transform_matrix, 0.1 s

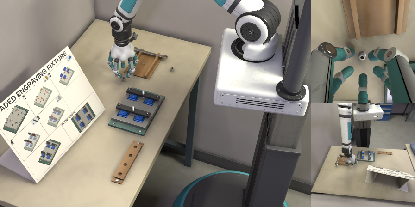R 558 -183 54, 0 0 -100, -30 95 1, 46, tips 0 -37 146, 27 -8 146, 17 23 147, -16 22 147, -26 -8 146. Base. Camera 157 1304 1364, 13 -70 -70, -98 -18 1
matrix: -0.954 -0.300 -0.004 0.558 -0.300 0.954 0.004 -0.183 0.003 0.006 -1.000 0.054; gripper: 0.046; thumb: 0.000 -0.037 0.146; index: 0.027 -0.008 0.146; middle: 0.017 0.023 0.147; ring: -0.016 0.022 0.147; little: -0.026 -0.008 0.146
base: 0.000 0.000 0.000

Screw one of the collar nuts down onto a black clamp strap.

matrix: -0.951 -0.308 0.002 0.560 -0.308 0.951 0.005 -0.184 -0.003 0.004 -1.000 0.045; gripper: 0.035; thumb: 0.000 -0.026 0.146; index: 0.023 -0.007 0.147; middle: 0.015 0.020 0.147; ring: -0.014 0.020 0.147; little: -0.024 -0.007 0.147
